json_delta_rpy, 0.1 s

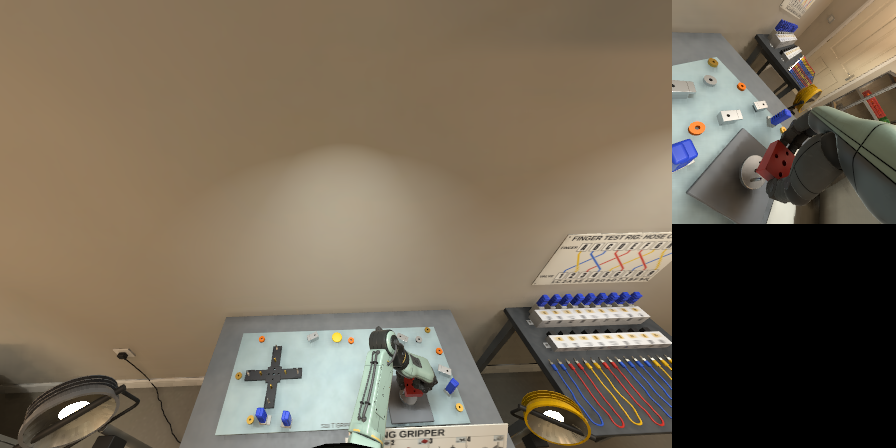R 473 -235 131, -22 -2 -98, 11 -99 0, 51, tips 20 20 149, 31 90 150, 9 90 150, -14 51 67. Base. Camera 117 6 1069, 80 5 -60, 7 -100 0

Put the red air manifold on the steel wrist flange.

{"arm": {"position": {"x": 0.1, "y": 0.0, "z": -1.9}, "grip": 0.31}}
